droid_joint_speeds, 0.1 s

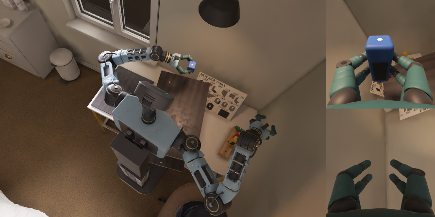R joints 85 127 -33 130 99 -75 -58, 332 -473 1545, 82 -30 -50, 34 94 0, 40, tips 18 -28 131, 19 28 131, -19 29 131, -19 -28 131. L joints 66 53 -55 120 97 -34 53, 485 2 1418, 36 -91 -23, -88 -24 -42, 34, tips 18 24 130, 19 -27 131, -19 -26 131, -19 24 130. Torso joints 938. Base. Camera -256 -200 2448, 37 16 -91, 56 -82 8

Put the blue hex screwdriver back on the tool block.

[0.00, 0.00, 0.00, 0.00, 0.00, 0.00, 0.00, 0.64, 0.000, 0.000, 0.000, 0.000, 0.000, 0.000, 0.000, 0.000, 0.000, 0.000, 0.000, 0.000, -0.07, -0.43, 0.08, -0.42, 0.50, -0.52, -1.01, 0.82, 0.000, 0.000, 0.000, 0.000, 0.000, 0.000, 0.000, 0.000, 0.000, 0.000, 0.000, 0.000, 0.000, 0.000, 0.000, 0.00]
